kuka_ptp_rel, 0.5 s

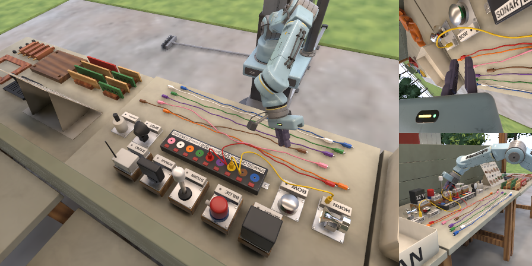R joints -32 54 -35 60 -100 -61 26, 763 276 164, 40 46 -79, -29 -76 -58, 13. Torso joints 448. Camera 1246 317 768, -51 -38 -77, -51 86 -9

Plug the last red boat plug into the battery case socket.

PTP_REL {A1 -2.74, A2 4.46, A3 0.37, A4 -10.32, A5 -0.66, A6 -7.38, A7 42.09}
